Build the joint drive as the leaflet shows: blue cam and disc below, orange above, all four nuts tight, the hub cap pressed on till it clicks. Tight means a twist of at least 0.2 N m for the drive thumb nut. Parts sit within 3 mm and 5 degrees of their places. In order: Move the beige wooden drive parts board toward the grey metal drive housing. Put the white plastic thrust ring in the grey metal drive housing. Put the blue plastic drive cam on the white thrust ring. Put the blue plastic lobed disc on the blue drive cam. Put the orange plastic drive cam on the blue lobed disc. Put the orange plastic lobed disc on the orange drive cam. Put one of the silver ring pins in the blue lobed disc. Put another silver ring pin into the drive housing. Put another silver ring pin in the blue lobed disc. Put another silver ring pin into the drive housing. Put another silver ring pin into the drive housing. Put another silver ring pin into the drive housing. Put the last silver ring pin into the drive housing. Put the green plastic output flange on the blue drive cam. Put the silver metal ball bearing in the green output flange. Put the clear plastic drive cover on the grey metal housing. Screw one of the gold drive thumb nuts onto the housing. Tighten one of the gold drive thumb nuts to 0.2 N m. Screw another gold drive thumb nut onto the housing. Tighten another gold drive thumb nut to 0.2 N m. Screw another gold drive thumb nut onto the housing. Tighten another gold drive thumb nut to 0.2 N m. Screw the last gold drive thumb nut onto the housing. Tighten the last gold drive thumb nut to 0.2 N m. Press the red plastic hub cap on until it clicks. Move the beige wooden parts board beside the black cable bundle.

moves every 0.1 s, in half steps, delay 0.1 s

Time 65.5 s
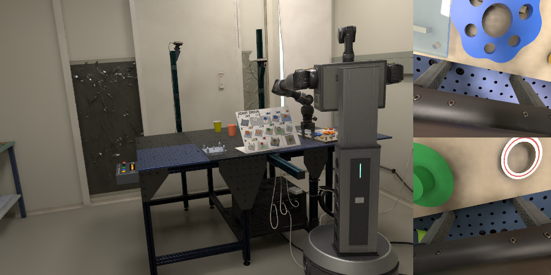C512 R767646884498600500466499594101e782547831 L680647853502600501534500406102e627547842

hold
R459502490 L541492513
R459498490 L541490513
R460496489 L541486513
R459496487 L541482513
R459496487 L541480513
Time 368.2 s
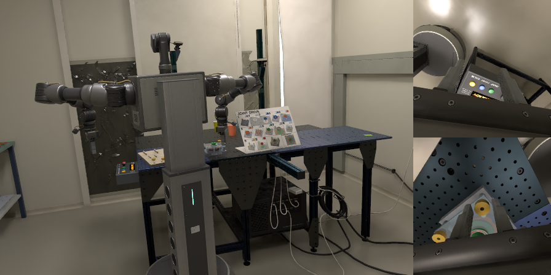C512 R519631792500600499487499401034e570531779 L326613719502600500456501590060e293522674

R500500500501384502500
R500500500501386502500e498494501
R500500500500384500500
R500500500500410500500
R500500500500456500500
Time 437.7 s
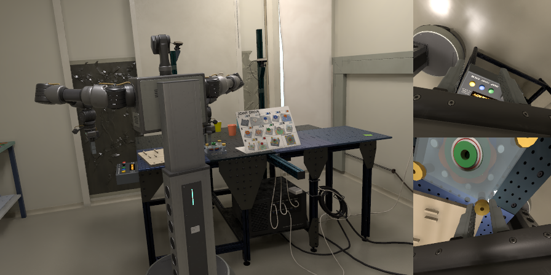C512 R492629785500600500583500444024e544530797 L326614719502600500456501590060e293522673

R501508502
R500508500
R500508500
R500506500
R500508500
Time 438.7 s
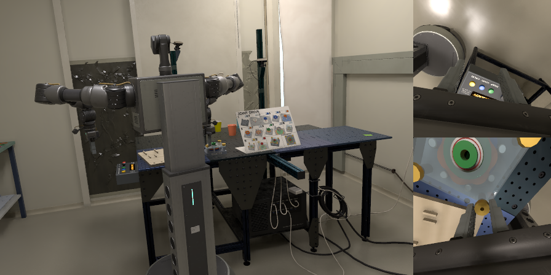C512 R492631785500600500583500444024e543531798 L326614719502600500456501590060e293522673

hold
hold
R500500500
R500498500
R500494500
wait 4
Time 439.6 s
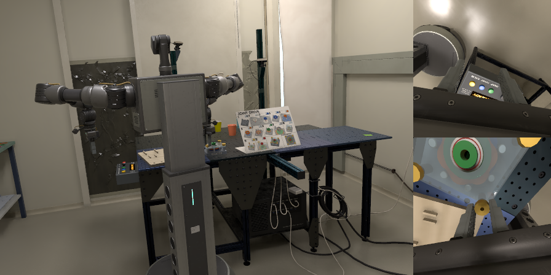C512 R492631786500600500583500444024e543531798 L326613719502600500456501590060e293522673

R500500500
hold
hold
hold
R500496500
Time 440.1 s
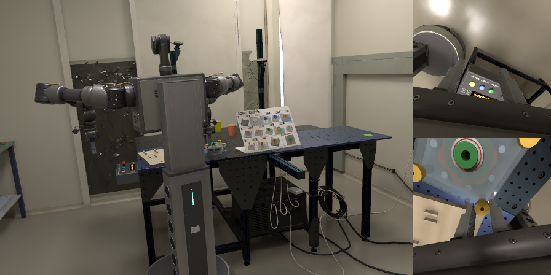C512 R492630786500600500583500444024e543530798 L326613719502600500456501590060e293522673

R500492500
R500490500
R500492500
hold
hold
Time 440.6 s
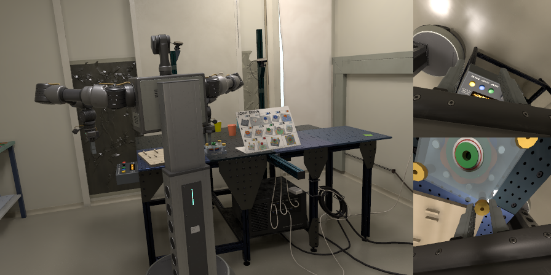C512 R492629786500600500583500444024e544529797 L326613719502600500456501590060e293522673

hold
R500502497
R500506497
R500510497
R499510498
R500508500
hold
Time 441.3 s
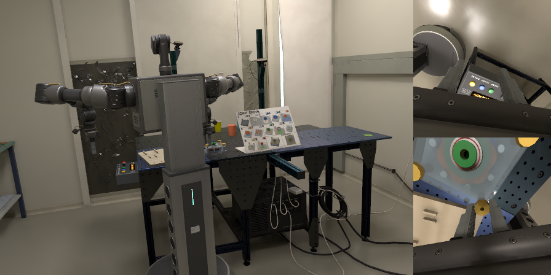C512 R492630785500600500583500444024e543531798 L326613719502600500456501590060e293522673

hold
hold
hold
R502500499500546500500
R502500499500592500500
R502500499500610500500e502500499
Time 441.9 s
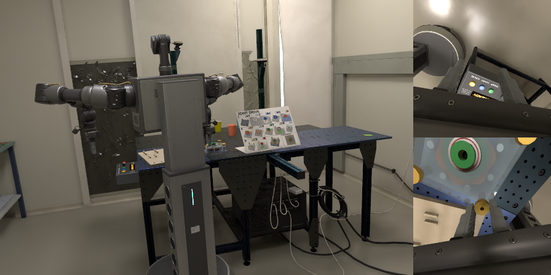C512 R492631785500600500575500434024e543531797 L326614719502600500456501590060e293522673

R502500499502612499500
R500500497502612499500
R500500497500612500500e500496503
R500500497500612500500
R500500497500614500500
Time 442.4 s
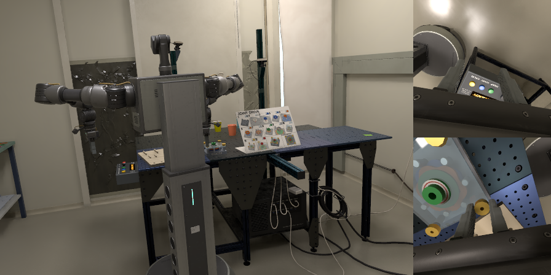C512 R492631785500600500484500401024e543531797 L326614719502600500456501590060e293522673

R500500497500614500500
R500500497500614500500
R500500497500614500500e500498503
R500500497500612500500
R500500497500614500500
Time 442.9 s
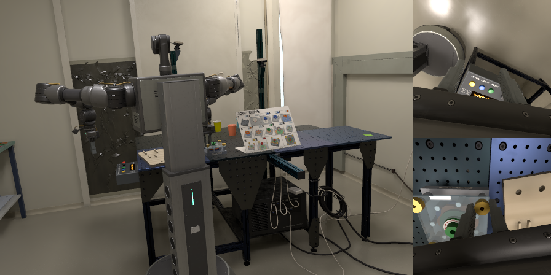C512 R492631785500600500407500464024e544532797 L326614719502600500456501590060e293522673

R500500497500612500500e500498503
R500500497500612500500
R499500498500614500500
R499500498498614501500
R499500498498614501500e497496500
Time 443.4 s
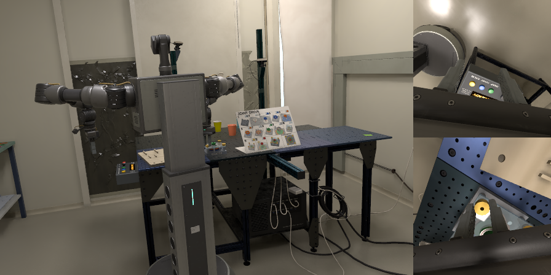C512 R492631785500600501421500561024e544532797 L326614719502600500456501590060e293522673

R499500498500614500500
R499500498500612500500
R499500498500612500500
R499500498500612500500
R499500498498614501500e499498498
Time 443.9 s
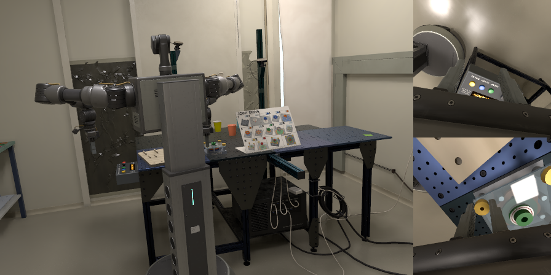C512 R492631785500600500512500599024e544532797 L326614719502600500456501590060e293522673

R499500498500614500500
R499500498500612500500
R499500498500606500500
R500500500500568500500
R500500500500526500500
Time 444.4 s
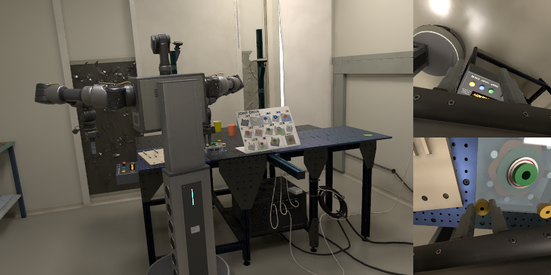C512 R492631785501600500590499543024e544533797 L326614719502600500456501590060e293522673

hold
hold
R500500500500500500515
R500500500500500500509
hold
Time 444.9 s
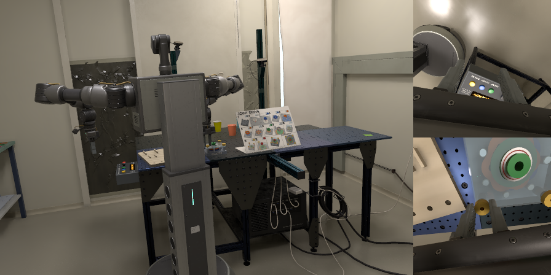C512 R492631785500600500595500532027e544533797 L326613719502600500456501590060e293522673

hold
R500500500500492500500
R500500500500454500500e500494503
R499500498500412500500
R499500498500388500500
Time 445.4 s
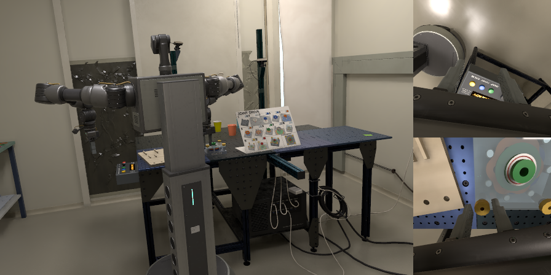C512 R492631785500600500585500552033e544532797 L326613719502600500456501590060e293522673

R502500499498386501500e503498498
R502500499498386501500
R500498500500384500500
R500498500500386500500e498496501
R500500500500384500500
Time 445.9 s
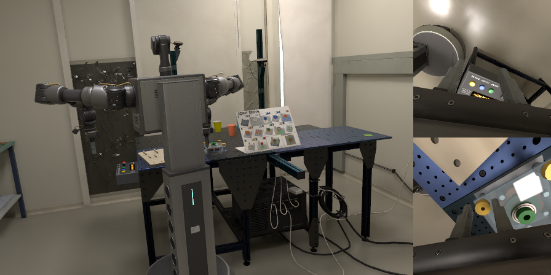C512 R492631785500600500498500600033e544532797 L326613719502600500456501590060e293522673

R500502500501384502500
R500502500500386500500e500500503
R500500500500386500500
R500498500500386500500
R500498500500384500500e500496500 Le500498500
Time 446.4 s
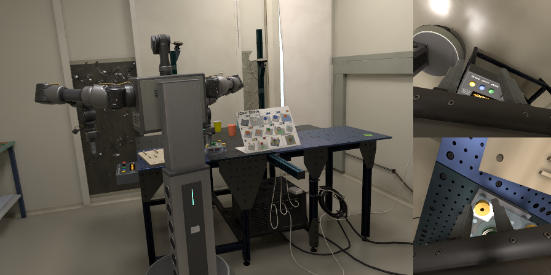C512 R492631785500600500413500548033e543532797 L326614719502600500456501590060e293522673

R500500500500384500500
R500502500501386502500
R502502499500386500500e500500500
R500500500500384500500
R500498500500384500500e498494501
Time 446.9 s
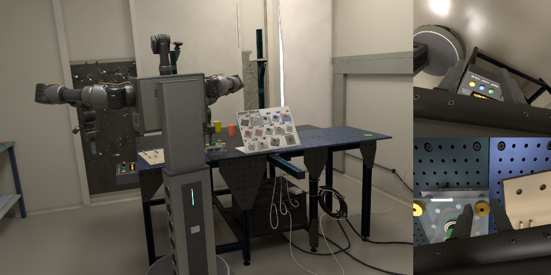C512 R492631785500600500414500448033e544532797 L326614719502600500456501590060e293522673

R500498500500384500500
R500500500500386500500
R500502500498386501500e503498500
R500502500498384501500
R500500500500384500500
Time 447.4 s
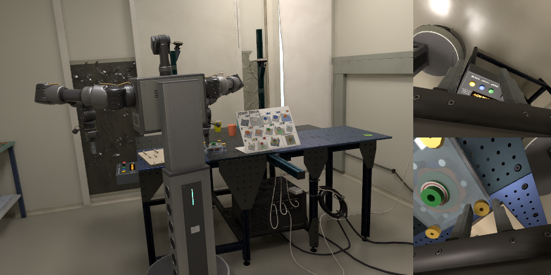C512 R492631785500600500502500400033e543532798 L326613719502600500456501590060e293522673

R502500499500386500500
R500498500500386500500e498496501
R500500500500384500500
R500500500500384500500
R500500500500392500500e500498500
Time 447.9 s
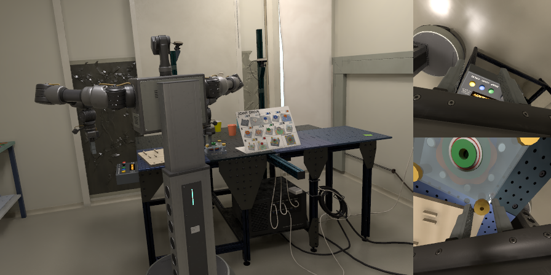C512 R492631785500600500588500452033e543531798 L326614719502600500456501590060e293523673

R500500500500432500500
R500500500500476500500
R502500499500496500500
hold
R500500500
R500500500500500500480
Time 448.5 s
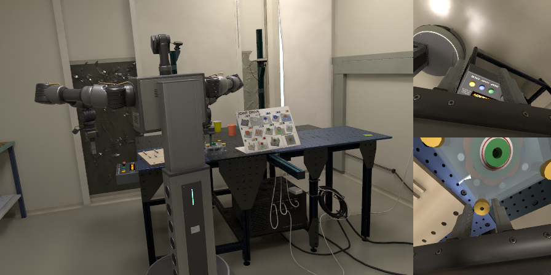C512 R492631785500600500600500491033e543531798 L326613719502600500456501590060e293522673

hold
hold
hold
hold
hold
R500500500500526500500
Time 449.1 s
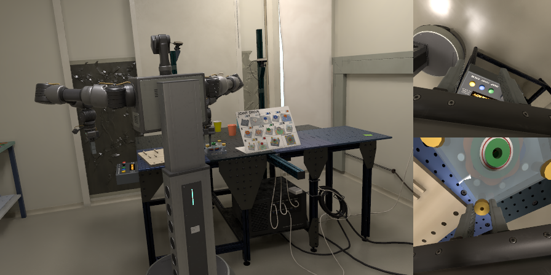C512 R492631785500600500600500491025e543531798 L326613719502600500456501590060e293522673

R500500500500570500500
R500500500500602500500e498498501
R500500500500614500500
R500500500500616500500
R500500500500616500500e501500502
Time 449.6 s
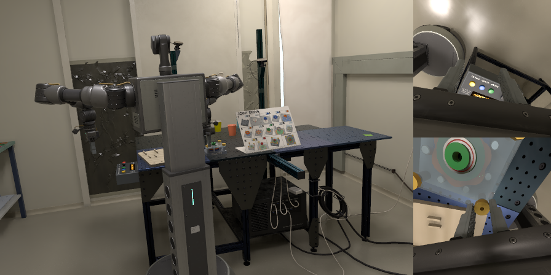C512 R492631785500600500567500426025e543531798 L326614719502600500456501590060e293522673

R502500499500614500500
R502500499500614500500
R502500499500616500500e502502499
R502500499500616500500
R500500497500616500500e496498501
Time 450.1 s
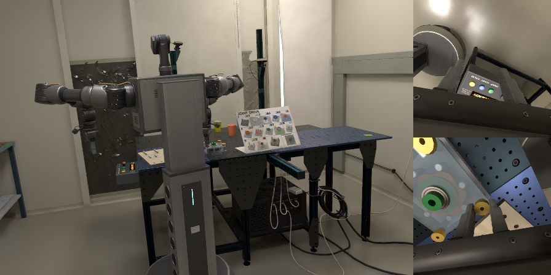C512 R492631785500600500469500405025e544532797 L326613719502600500456501590060e293522673

R500500497500614500500
R500500497500614500500
R500500497500614500500
R500500497500616500500e500498503
R500500497500616500500
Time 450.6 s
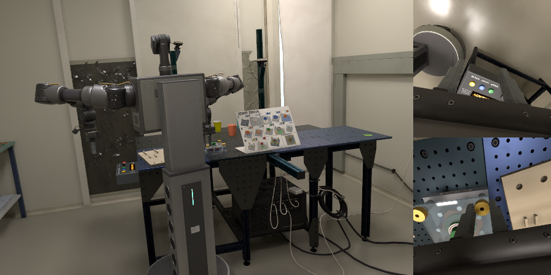C512 R492631785500600501402500479025e544532797 L326614719502600500456501590060e293522673

R500500497497616500500
R500500497498614501500e500496500
R499500498500614500500
R499500498500614500500
R499500498500616500500
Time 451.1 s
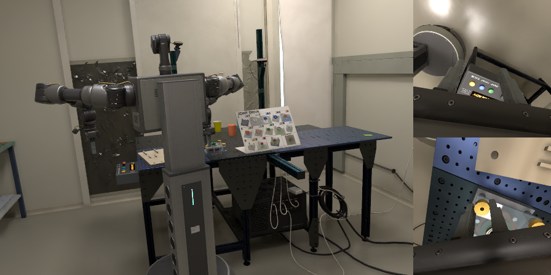C512 R492631785500600501433500574025e543532797 L326613719502600500456501590060e293522673

R499500498500614500500
R499500498498616501500e500496500
R499500498498614501500
R499500498500616500500
R499500498500616500500
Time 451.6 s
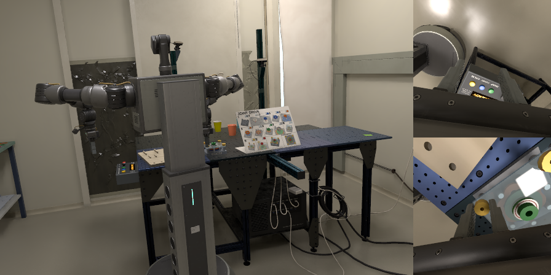C512 R492632785500600500530500595025e544532797 L326614719502600500456501590060e293522673

R499500498500616500500
R499500498500616500500e501500502
R499500498500590500500
R499500498500546500500
hold
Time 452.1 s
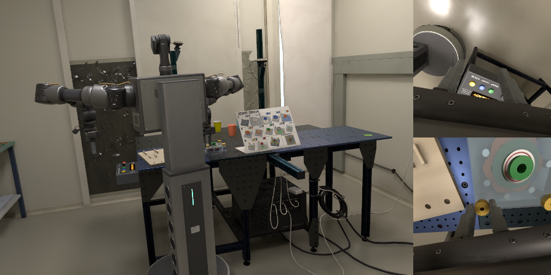C512 R492632785500600500594500533025e544533797 L326613719502600500456501590060e293522673

hold
R499500498500500500515
R499500498500500500509
hold
hold
hold
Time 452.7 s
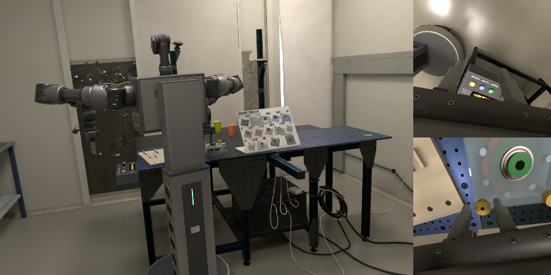C512 R492632785500600500595500531038e544533797 L326613719502600500456501590060e293522673

hold
R501500502500492500500
R500498500500452500500
R500498500500410500500e501496502
R502500499500390500500
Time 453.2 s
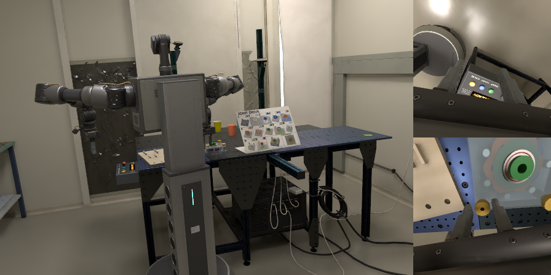C512 R492631785500600500590500544034e544533797 L326613719502600500456501590060e293522673

R500500500500386500500
R500500500500384500500e498496501
R500500500500384500500
R500500500500384500500
R500500500500386500500e500498500
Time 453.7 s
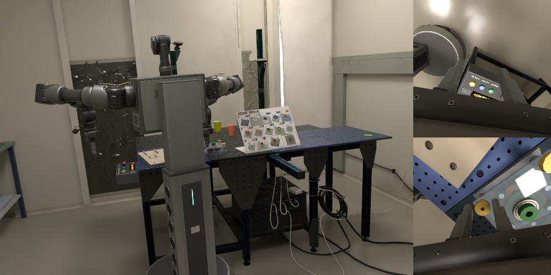C512 R492631785500600500508500600034e544532797 L326613719502600500456501590060e293522673

R500500500500386500500
R500500500500386500500
R500500500500384500500e498496501
R500498500500384500500
R500498500500384500500
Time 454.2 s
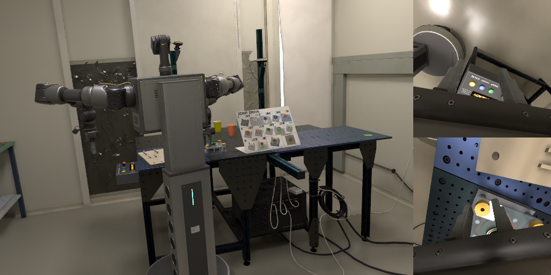C512 R492632785500600500418500557034e544532797 L326614719502600500456501590060e293522673

R500500500500384500500
R500500500500386500500e498498501
R500500500500386500500
R500500500500384500500
R500500500500386500500e500498500
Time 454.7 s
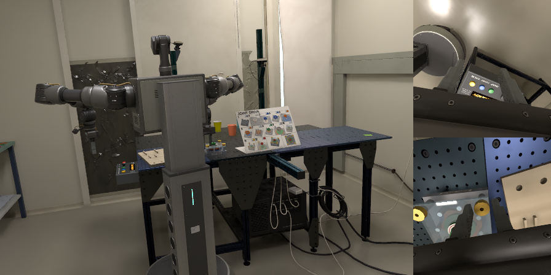C512 R492631785500600500410500457034e543532798 L326613719502600500456501590060e293522673

R502500499500386500500
R500500500498384501500e503496500
R500500500498386501500
R500498500500384500500
R502500499500384500500e498496501
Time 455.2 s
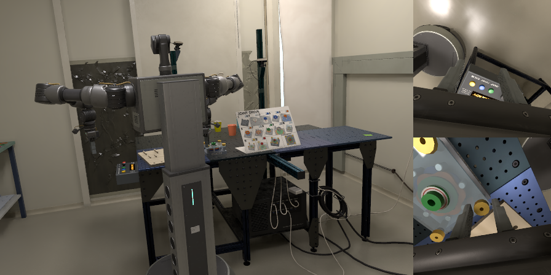C512 R492631785500600500491500400034e543532798 L326613719502600500456501590060e293522673

R500500500500386500500
R500500500500386500500
R500500500500384500500e501498502
R500500500498384501500
R500498500500392500500
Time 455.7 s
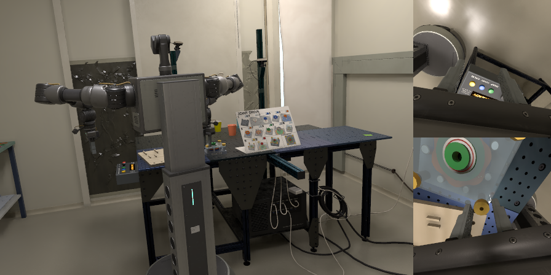C512 R492631785500600500582500443034e543531798 L326613719502600500456501590060e293522673

R502500499500432500500
R500500500500474500500
hold
R500500500500500500500
hold
hold
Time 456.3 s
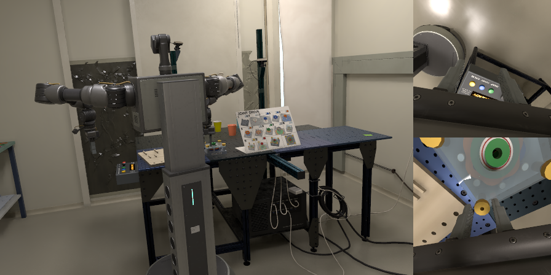C512 R492631785500600500600500491034e543532798 L326613719502600500456501590060e293522673

R500498500500500500480
hold
hold
hold
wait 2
R499500498500526500500
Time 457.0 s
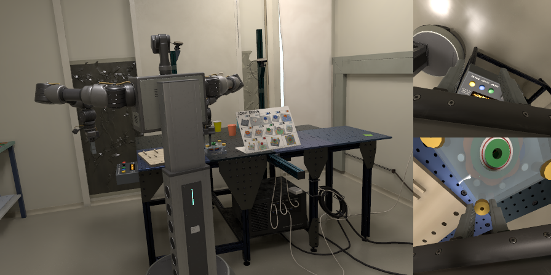C512 R492631785500600500600500491025e543531797 L326613719502600500456501590060e293522673

R499500498500570500500e497498502
R499500498500602500500
R499500498500614500500
R500500500500616500500e501498502
R500500500500616500500
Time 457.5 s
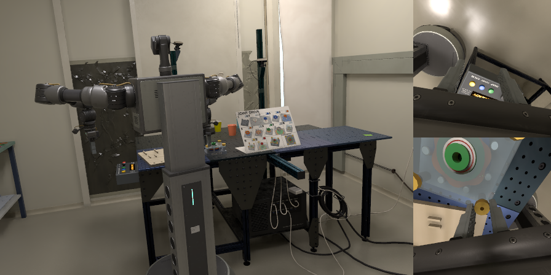C512 R492631785500600500567500426025e543532798 L326613719502600500456501590060e293522673

R500500500500614500500
R500500497500614500500e500500500
R500500497500616500500
R500500497500614500500
R500500497500614500500e500500500
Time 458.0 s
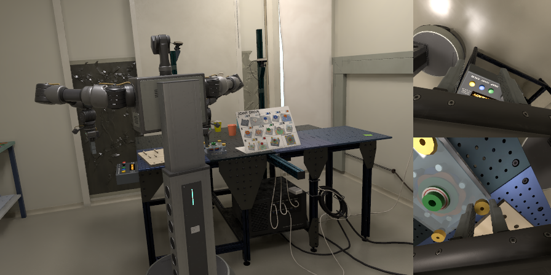C512 R492631785500600500469500405025e543531798 L326614719502600500456501590060e293522673

R500500497500616500500
R500500497500616500500
R500500497500614500500
R500500497500614500500e498498501
R500500497500616500500
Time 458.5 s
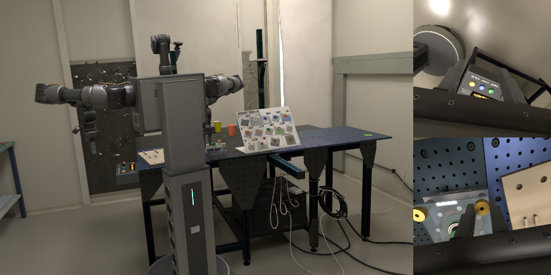C512 R492631785500600500402500479025e544532797 L326614719502600500456501590060e293522673

R500500497499614498500
R500500497497614500500e497500500
R499500498500616500500
R499500498500616500500
R499500498500614500500
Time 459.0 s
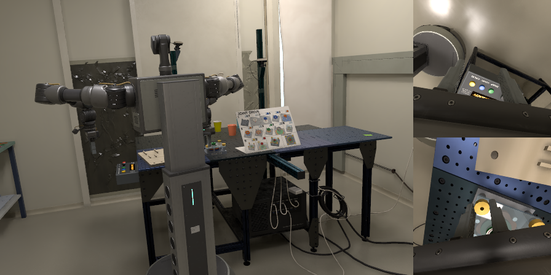C512 R492631785500600501433500574025e544532797 L326614719502600500456501590060e293522673

R499500498500616500500e500498503
R499500498500616500500
R499500498500614500500
R499500498500616500500e501500502
R499500498500616500500
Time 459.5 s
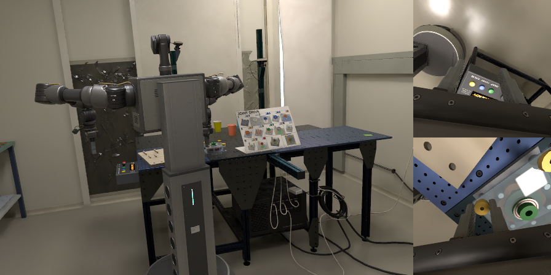C512 R492631785501600500530500595025e544533797 L326614719502600500456501590060e293522673

R499500498501616502500
R499500498501614502500e504500499
R499500498500590500500
R499500498500546500500
hold
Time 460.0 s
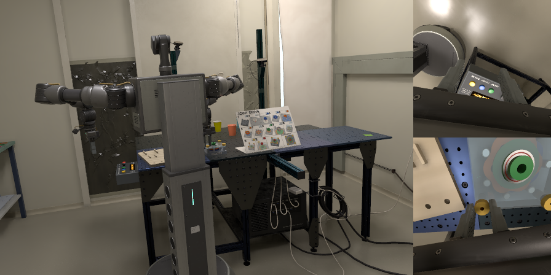C512 R492631785500600500594500533025e544532797 L326613719502600500456501590060e293522673

hold
hold
R499500498498498501514
R499500498498498501508
hold
hold
